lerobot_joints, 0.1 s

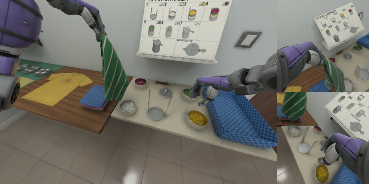R joints 72 80 -35 135 72 -71 38, 428 -241 1056, 4 4 -100, 96 28 5, 27, tips 15 26 125, 21 68 125, 4 68 125, -12 69 122. L joints 107 35 -34 84 74 -91 19, 594 149 1244, 5 -30 -95, -90 39 -17, 0, tips 15 -46 125, 21 -54 126, 3 -48 126, -12 -47 122. Torso joints 442. Base. Head 0 42. Camera 166 0 1332, 74 0 -67, 0 -100 0
{"right_j1.pos": 72.2, "right_j2.pos": 79.5, "right_j3.pos": -35.3, "right_j4.pos": 135.1, "right_j5.pos": 71.5, "right_j6.pos": -70.6, "right_j7.pos": 37.8, "right_grip.pos": 28, "right_thumb_x.pos": 15.2, "right_thumb_y.pos": 25.7, "right_thumb_z.pos": 124.6, "right_index_x.pos": 21.0, "right_index_y.pos": 68.1, "right_index_z.pos": 125.4, "right_middle_x.pos": 4.1, "right_middle_y.pos": 67.9, "right_middle_z.pos": 124.9, "right_ring_x.pos": -12.4, "right_ring_y.pos": 68.8, "right_ring_z.pos": 121.8, "left_j1.pos": 106.8, "left_j2.pos": 34.9, "left_j3.pos": -33.6, "left_j4.pos": 84.2, "left_j5.pos": 73.9, "left_j6.pos": -91.1, "left_j7.pos": 18.7, "left_grip.pos": 0, "left_thumb_x.pos": 14.7, "left_thumb_y.pos": -46.0, "left_thumb_z.pos": 124.7, "left_index_x.pos": 21.3, "left_index_y.pos": -53.6, "left_index_z.pos": 126.2, "left_middle_x.pos": 3.1, "left_middle_y.pos": -48.3, "left_middle_z.pos": 125.9, "left_ring_x.pos": -12.4, "left_ring_y.pos": -47.1, "left_ring_z.pos": 121.9, "t1.pos": 441.7, "forward.pos": 0.0, "left.pos": 0.0, "turn_left.pos": 0.0, "pan.pos": 0.1, "tilt.pos": 42.1}

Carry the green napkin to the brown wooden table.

{"right_j1.pos": 83.6, "right_j2.pos": 79.2, "right_j3.pos": -43.9, "right_j4.pos": 132.9, "right_j5.pos": 76.2, "right_j6.pos": -68.6, "right_j7.pos": 32.5, "right_grip.pos": 29, "right_thumb_x.pos": 15.4, "right_thumb_y.pos": 25.5, "right_thumb_z.pos": 124.8, "right_index_x.pos": 21.0, "right_index_y.pos": 68.5, "right_index_z.pos": 125.7, "right_middle_x.pos": 4.1, "right_middle_y.pos": 68.9, "right_middle_z.pos": 125.2, "right_ring_x.pos": -12.5, "right_ring_y.pos": 68.8, "right_ring_z.pos": 121.8, "left_j1.pos": 106.9, "left_j2.pos": 34.9, "left_j3.pos": -33.5, "left_j4.pos": 84.2, "left_j5.pos": 73.9, "left_j6.pos": -91.2, "left_j7.pos": 18.7, "left_grip.pos": 0, "left_thumb_x.pos": 22.2, "left_thumb_y.pos": -90.6, "left_thumb_z.pos": 96.8, "left_index_x.pos": 18.7, "left_index_y.pos": -25.6, "left_index_z.pos": 111.2, "left_middle_x.pos": 5.8, "left_middle_y.pos": -34.0, "left_middle_z.pos": 117.4, "left_ring_x.pos": -12.4, "left_ring_y.pos": -47.3, "left_ring_z.pos": 121.9, "t1.pos": 441.0, "forward.pos": 0.0, "left.pos": 0.0, "turn_left.pos": 0.0, "pan.pos": 0.1, "tilt.pos": 42.1}
